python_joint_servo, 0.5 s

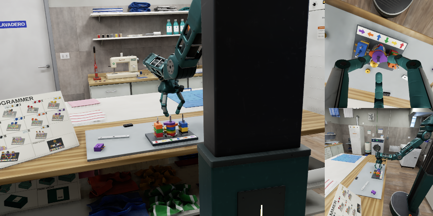R joints -16 36 62 -39 -109 -78, 549 68 143, 1 0 -100, 8 100 0, 50, tips 0 -33 152, 28 16 152, -29 17 153. Torso joints 834. Base. Camera -719 301 473, 96 -15 -23, -17 -98 -5
arm.servo_j([-0.283, 0.629, 1.077, -0.688, -1.902, -1.369])
arm.gripper.move(0.050)
arm.move_thumb(0.000, -0.033, 0.152)
arm.move_index(0.028, 0.016, 0.152)
arm.move_middle(-0.029, 0.017, 0.153)
torso.move(0.834)
base.move(0.000, 0.000, 0.000)

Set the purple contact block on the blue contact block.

arm.servo_j([-0.279, 0.456, 1.476, -0.623, -1.587, -2.127])
arm.gripper.move(0.049)
arm.move_thumb(0.000, -0.033, 0.153)
arm.move_middle(-0.028, 0.017, 0.153)
